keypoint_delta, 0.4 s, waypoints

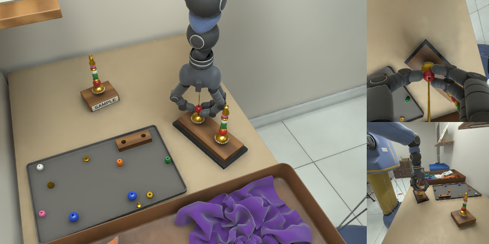R 48 743 702, -1 100 1, 99 1 -13, 15, tips 0 -20 159, 15 16 161, -15 17 160. Base. Camera 820, 1 75 66, 100 -1 0

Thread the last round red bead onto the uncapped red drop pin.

R500503501514500496485500499t500502499i500497499m500498499 B500500500
